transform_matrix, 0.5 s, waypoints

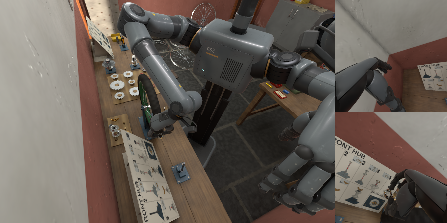R 494 -76 316, -4 -2 -100, 67 -74 -1, 10, tips 16 28 108, 25 63 110, 6 45 63, -14 43 57. L 560 233 641, 0 0 -100, -100 0 0, 96, tips 17 13 122, 29 -106 123, 6 -107 125, -18 -107 121. Base. Camera 757 111 892, -53 -32 -79, -56 83 5
right matrix: 0.738 0.673 -0.038 0.494 0.673 -0.739 -0.024 -0.076 -0.044 -0.008 -0.999 0.316; gripper: 0.010; thumb: 0.016 0.028 0.108; index: 0.025 0.063 0.110; middle: 0.006 0.045 0.063; ring: -0.014 0.043 0.057
left matrix: 0.000 -1.000 -0.001 0.560 -1.000 0.000 0.000 0.233 0.000 0.001 -1.000 0.641; gripper: 0.096; thumb: 0.017 0.013 0.122; index: 0.029 -0.106 0.123; middle: 0.006 -0.107 0.125; ring: -0.018 -0.107 0.121
base: 0.000 0.000 0.000

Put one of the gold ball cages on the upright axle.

right matrix: 0.469 0.883 -0.017 0.483 0.883 -0.469 0.013 0.018 0.003 -0.021 -1.000 0.237; gripper: 0.000; thumb: 0.018 0.034 0.105; index: 0.024 0.056 0.106; middle: 0.006 0.045 0.064; ring: -0.013 0.043 0.057
left matrix: -0.001 -1.000 0.000 0.560 -1.000 0.001 0.000 0.232 0.000 0.000 -1.000 0.641
